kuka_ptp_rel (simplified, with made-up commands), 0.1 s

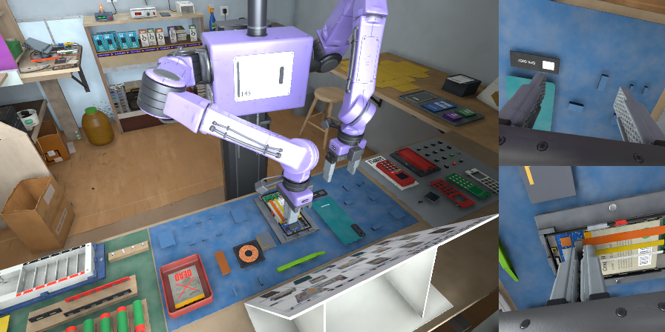R joints 101 19 65 88 79 81 124, 510 -43 41, 0 1 -100, -99 -13 0, 7. L joints 150 -1 15 122 -4 -34 40, 413 159 73, 0 -1 -100, -12 99 -1, 82. Torso joints 729. Base. Camera 954 -294 618, -75 22 -62, 28 96 0

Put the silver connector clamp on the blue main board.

R: PTP_REL {A1 -0.17, A2 -0.05, A3 -0.06, A4 -0.08, A5 -0.07, A6 -0.15, A7 0.07}
R: GRIP(7.0)
